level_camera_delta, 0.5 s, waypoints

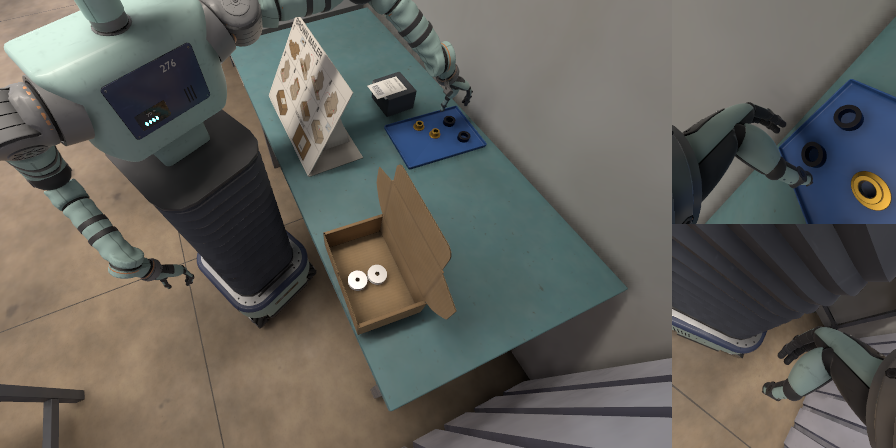R -534 977 350, -17 96 -24, 87 26 41, 39, tips 13 13 105, 18 65 106, 4 65 106. L 367 730 861, 0 100 0, -94 0 -34, 71, tips 13 2 104, 18 -81 105, 3 -82 105. Base. Camera 1589, -2 87 50, 100 3 0

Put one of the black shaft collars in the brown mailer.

R500500500501500499499t500500500i500499500 L502533500500500500488t500494500i500506500m500506500 B500500500
